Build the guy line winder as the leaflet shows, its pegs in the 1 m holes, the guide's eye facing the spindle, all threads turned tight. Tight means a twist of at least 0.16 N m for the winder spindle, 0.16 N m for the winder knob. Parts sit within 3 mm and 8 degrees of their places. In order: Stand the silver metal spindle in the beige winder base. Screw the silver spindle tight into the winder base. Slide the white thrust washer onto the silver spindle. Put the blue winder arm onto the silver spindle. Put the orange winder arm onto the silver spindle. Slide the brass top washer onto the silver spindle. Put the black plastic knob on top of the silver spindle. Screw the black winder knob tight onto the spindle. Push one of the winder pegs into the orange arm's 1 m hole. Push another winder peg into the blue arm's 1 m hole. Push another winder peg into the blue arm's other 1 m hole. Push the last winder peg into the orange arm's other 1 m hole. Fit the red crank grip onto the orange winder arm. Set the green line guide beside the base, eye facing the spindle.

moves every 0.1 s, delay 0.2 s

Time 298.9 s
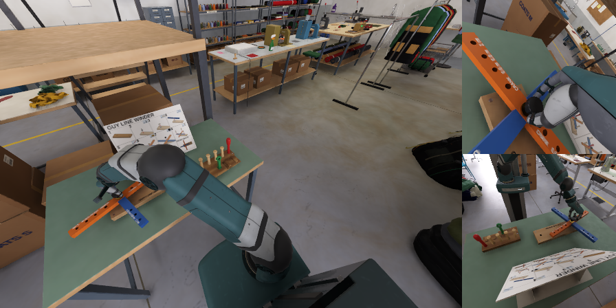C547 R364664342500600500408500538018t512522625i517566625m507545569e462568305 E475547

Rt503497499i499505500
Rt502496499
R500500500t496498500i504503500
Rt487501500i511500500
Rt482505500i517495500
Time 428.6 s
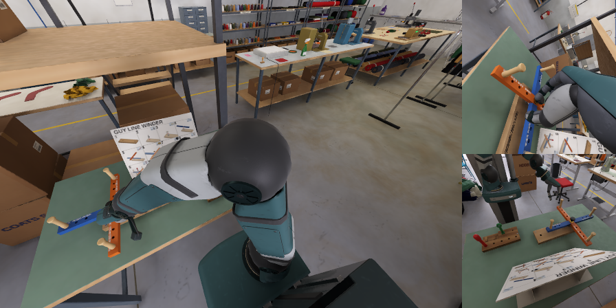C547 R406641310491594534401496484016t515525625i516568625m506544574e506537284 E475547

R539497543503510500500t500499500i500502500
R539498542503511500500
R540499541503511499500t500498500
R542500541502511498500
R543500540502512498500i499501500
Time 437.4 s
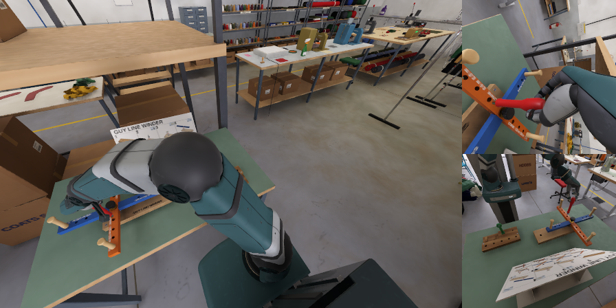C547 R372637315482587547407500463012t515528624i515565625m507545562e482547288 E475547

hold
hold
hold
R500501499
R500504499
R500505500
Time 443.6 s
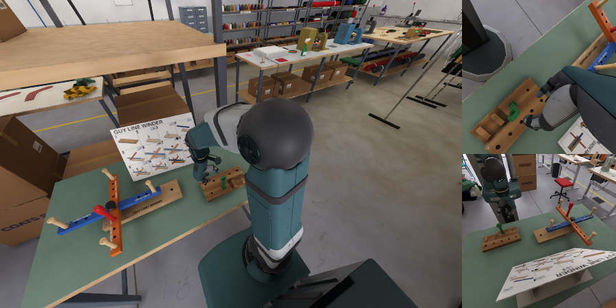C547 R479651357550580534433560456027t515518624i515576626m507544574e511538297 E475547

R507510504500502500500
R503504501
hold
hold
R502504502500501500500
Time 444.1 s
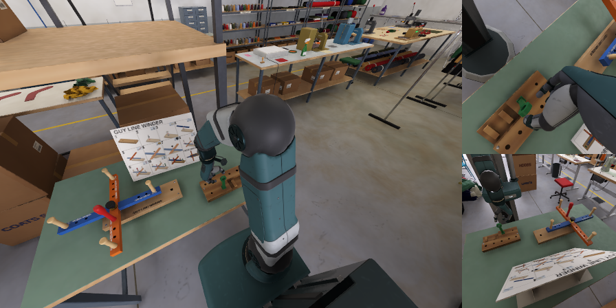C547 R483656360551580532432560457027t515518624i515576626m507544574e510539302 E475547

R505509504
R507512505500502500500
R508512505500503500500
R507510504
R505508503500502500500
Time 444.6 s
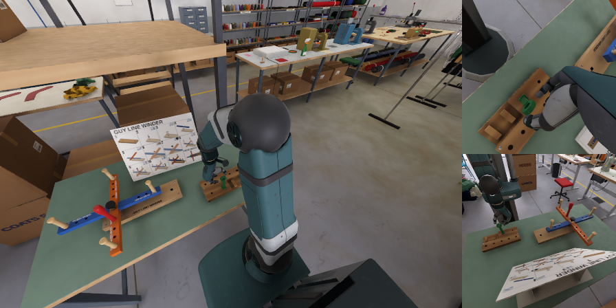C547 R486661362552580530431560460027t515518624i515576626m507544574e509540305 E475547

R503505502
hold
hold
Rt500505500i500494500
hold
Ri500493499
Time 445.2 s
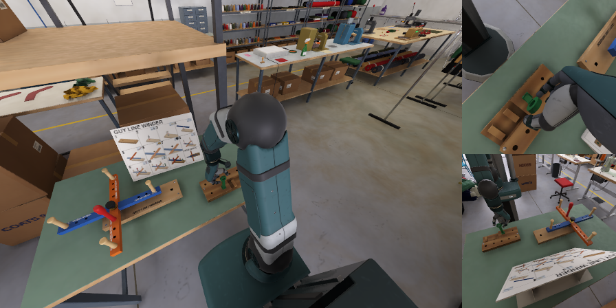C547 R487663363553580529430560461027t515518624i515576626m507544574e509541307 E475547

Rt500504500i500493499
Rt500504500i500494500
hold
Ri501498499
Rt501507499i502493498m500500498
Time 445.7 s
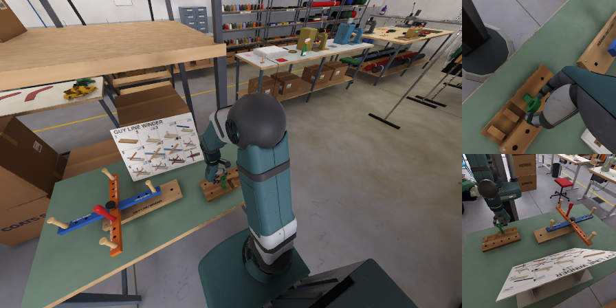C547 R487663362553580529430560461017t515523624i515567626m507544574e509541307 E475547

Rt501512497i502489496m500500497
Rt501512497m500500497
Rt501513497i501487497m500500497
Rm500500497
Rm500500497
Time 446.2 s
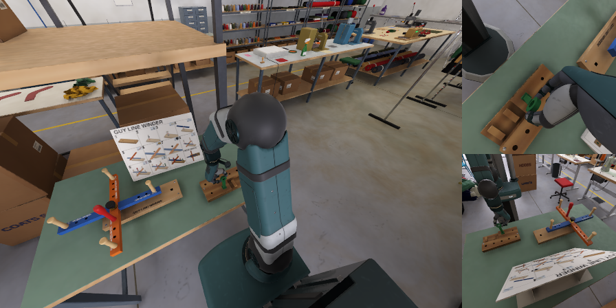C547 R487663362553580529430560461015t515525624i516566625m507544571e509541307 E475547

Rm500500497
hold
R500498500m500500497
R500492500
R500485500m500500497
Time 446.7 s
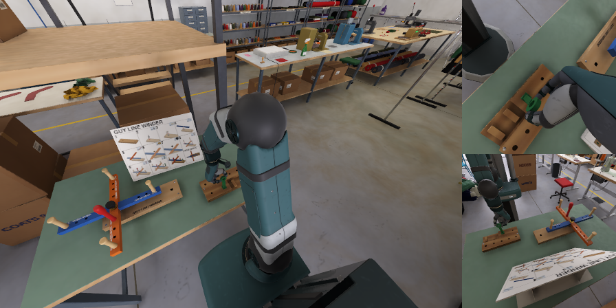C547 R487663362553580529430560461015t515525624i515566625m507544567e509541307 E475547

R498479500500498500500
R494476499500494500500
R486484498500489500500m500501499
R479493498500484500500
R476498498500482500500
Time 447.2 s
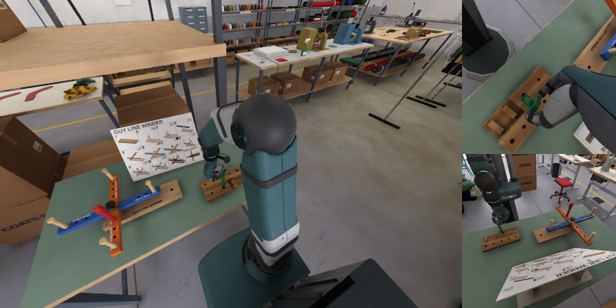C547 R485653362550580533433560456015t515525624i515566625m507544563e511539301 E475547

R476499497500482500500
R477499497500482500500
R476499497500481500500
R475499498500482500500
R475499498500482500500
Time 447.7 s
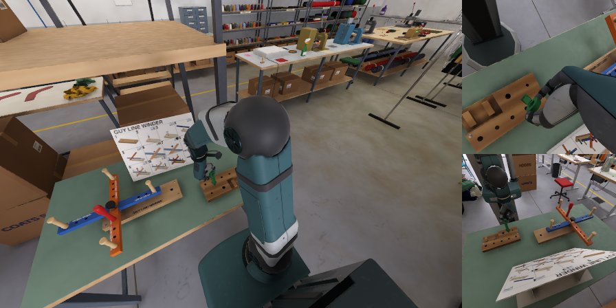C547 R472652361537580548451560437015t515525624i515566625m507545563e507540301 E475547

R475499498500482500500
R475499498500482500500
R475499497500481500500
R474499498500481500500
R474498498500482500500
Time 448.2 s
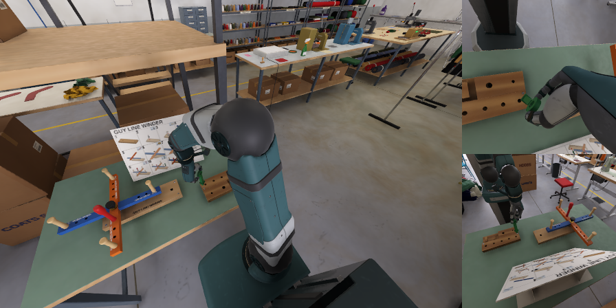C547 R457651360518580557476560424015t515525624i515566625m507545563e501541302 E475547

R473499499500482500500
R472499499500482501500
R472499498500481501500
R473498498500481500500
R473499498500482500500
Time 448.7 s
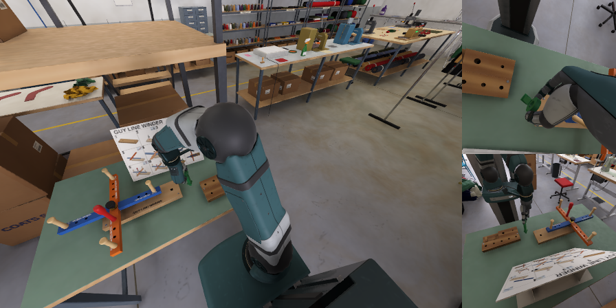C547 R441651359498580560504560420015t515525624i515566625m507545563e495544303 E475547

R471499499500482501500
R471499499500482501500
R473502499500483500500
R476507499500485500500
R485511500500491501500
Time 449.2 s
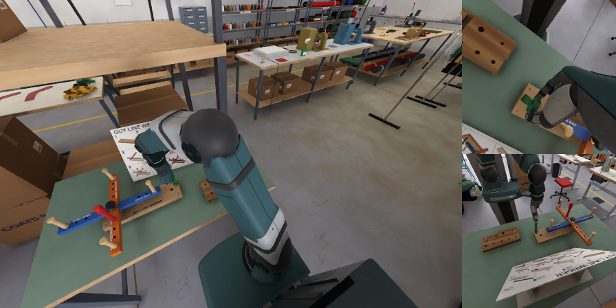C547 R425650358477580555531560426015t515525624i515566625m507545563e487548305 E475547

R495513500
hold
R501502500500500500500
hold
hold
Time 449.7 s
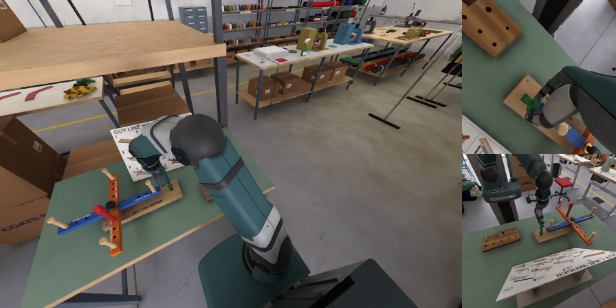C547 R419655358471580553539560430015t515525624i515566625m507545563e483551306 E475547

R500500500
R500502499499499498500
R499503498498499496500
R499504498498499497500
R499504499
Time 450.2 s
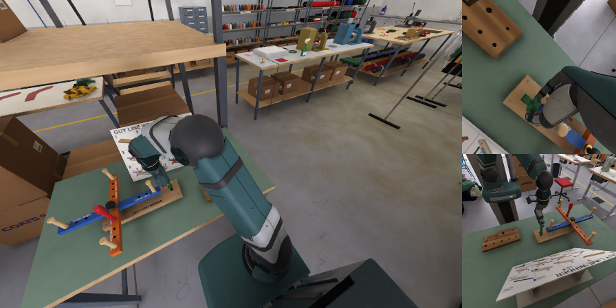C547 R419656357473582551541558429015t515525624i515566625m507545563e482552307 E475547

R500505499
R500505500
R500505500
R500505500
R500505500
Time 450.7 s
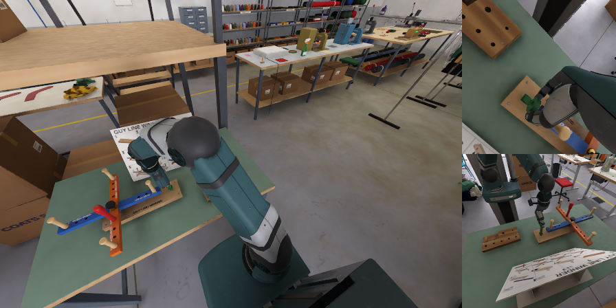C547 R419659357473582550542557429015t515525624i515566625m507545563e481553308 E475547

R500504500
R501504500
R501504500
R500504500
R500504500
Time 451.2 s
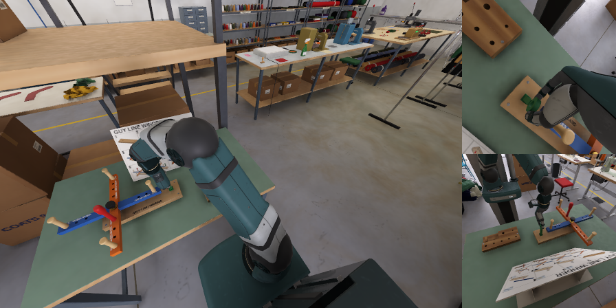C547 R419661357473582550542557429015t515525624i515566625m507545563e480554308 E475547

R500503500
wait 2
Rt500506499i501494499
Rt500501500i500500501
Rt500498500i500502500
Rt500496500i500504500
Rt500493500i500510499m500499503
Rt500493500m500499507
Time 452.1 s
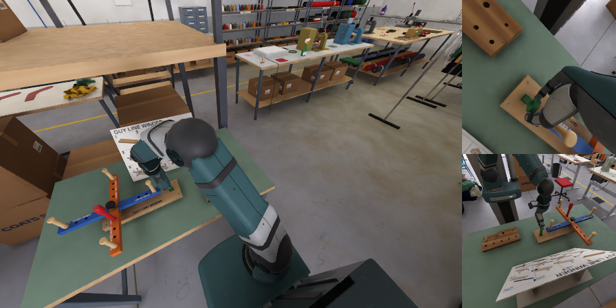C547 R419662357473582550542557429018t515523624i515567626m507545563e479554309 E475547

Rt500497500i500506500m500498507
Ri500501500m499499507
Rt500501500m499500505
hold
Rm500501502
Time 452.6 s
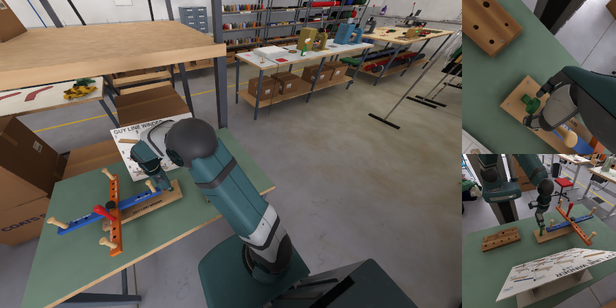C547 R419662357473582550542557429027t515517624i515576625m506543571e479554309 E475547

hold
hold
R502494497
R504487493500499499500i500501500
R508481490
R512479490t500497500i500503500
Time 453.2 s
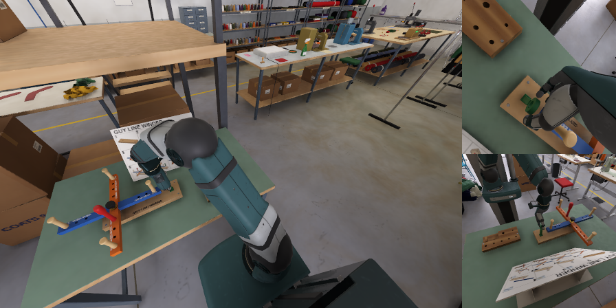C547 R420661356473582550542557429027t515518624i515576625m506544574e481553307 E475547

R516484496500501500500
R519492503500503500500t500495500i500505500
R519496507500504500500
R519496508500504500500t500495500i500505500
R519496508500504500500
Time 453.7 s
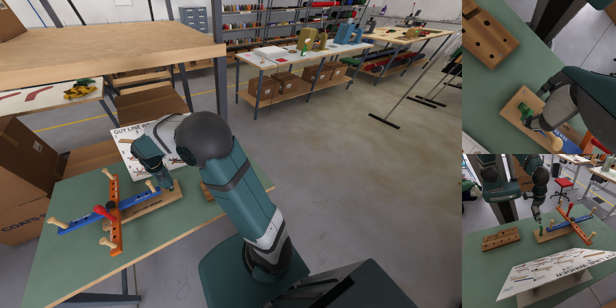C547 R427653354474582551541557428033t515514624i515580625m506544574e489547304 E475547

R519496507500505499500t500495500i500504500
R519496507500505499500i500503500
R519496507500504500500t500495500i500505500
R519496507500504500500
R519496507500505500500t500495500i500504500
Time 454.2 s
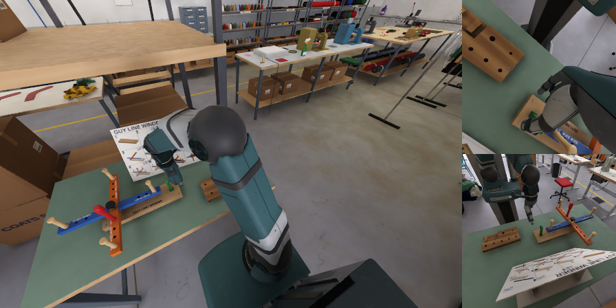C547 R438651359479583552535556425042t515508624i515586625m506544574e495544304 E475547

R516497506500505500500
R512497505500503500500
R507499503
hold
hold
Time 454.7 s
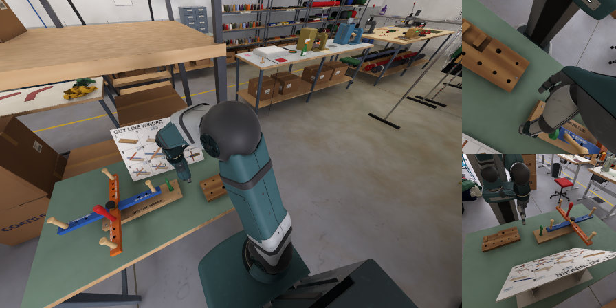C547 R447649362482582554529557423049t515503625i515590625m506544574e499543303 E475547

hold
hold
hold
hold
hold
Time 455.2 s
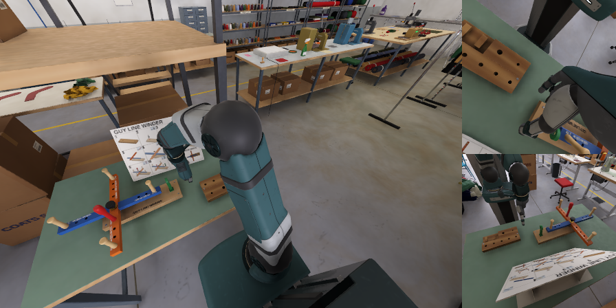C547 R447649362482582554530557423049t515503624i515590625m506544574e499543303 E475547

hold
hold
hold
hold
hold
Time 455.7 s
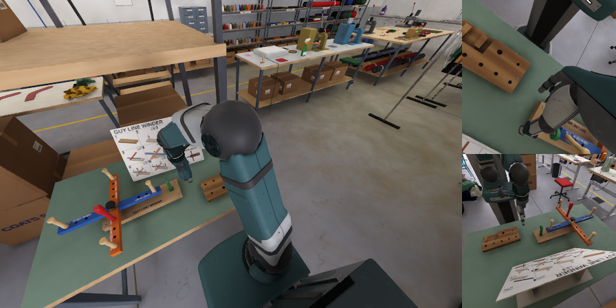C547 R447649362482582554530557423049t515503624i515590625m506544574e499543303 E475547

done
